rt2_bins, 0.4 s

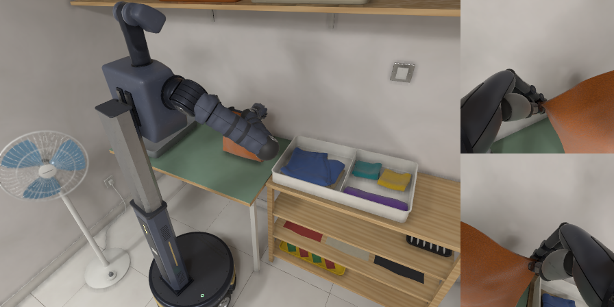R 562 -107 1088, 42 32 -85, 86 16 49, 0, tips 15 37 125, 18 50 125, 4 49 127, -13 47 122, -27 49 110. L 517 120 1087, 51 -15 -85, -86 -16 -48, 0, tips 15 -43 126, 25 -53 126, 3 -49 127, -13 -47 122, -28 -49 110. Base. Camera -480 -988 1880, 55 58 -60, 68 -73 -9

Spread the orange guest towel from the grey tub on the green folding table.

0 109 125 103 129 125 128 254 128 128 128 128 128 128 128 128 128 128 128 128 128 128 128 109 124 103 128 125 128 255 128 128 128 128 128 128 128 128 128 128 128 128 128 128 128 128 128 128
